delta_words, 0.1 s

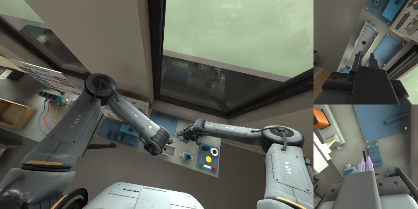R 193 861 60, -11 99 -2, 41 6 91, 5. L -13 717 2, 1 100 2, -3 -2 100, 24. Base. Head 8 69. Camera 967, 0 93 36, 100 0 0

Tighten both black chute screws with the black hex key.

R left 13 up 16 near 2 tipnear 2 cw 11 tipleft 9 close 5 L right 1 up 5 away 3 tipaway 2 ccw 24 tipleft 1 B500500500
